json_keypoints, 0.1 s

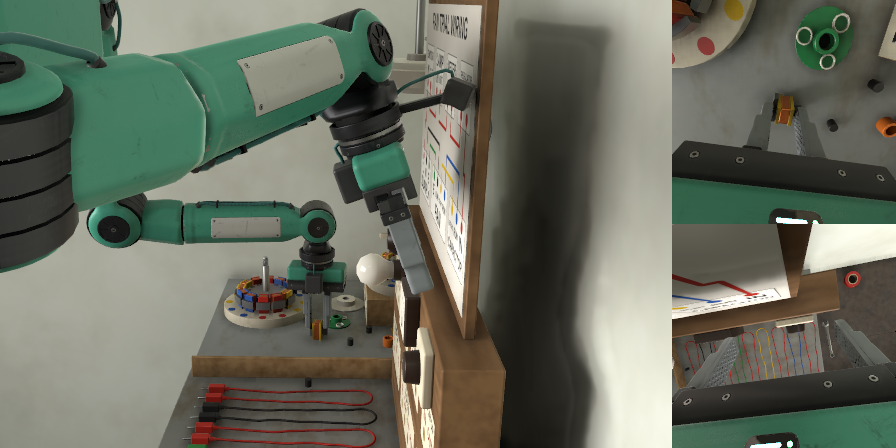R 573 -247 409, 35 0 -94, 0 -100 0, 110. L 454 399 39, 1 0 -100, 99 -13 1, 25. Base. Camera 502 -928 653, -1 96 -30, 100 1 1
{"right": {"points": [531.5, -247.2, 521.9, 573.1, -182.0, 409.5, 573.2, -312.0, 409.3]}, "left": {"points": [453.0, 398.9, 159.0, 476.0, 396.0, 39.2, 431.2, 402.1, 38.9]}, "base": [0.0, 0.0, 0.000]}

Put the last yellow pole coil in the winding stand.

{"right": {"points": [531.5, -247.1, 521.9, 573.2, -182.0, 409.4, 573.3, -312.0, 409.3]}, "left": {"points": [452.8, 398.5, 157.4, 467.0, 396.7, 37.5, 440.0, 400.4, 37.3]}}
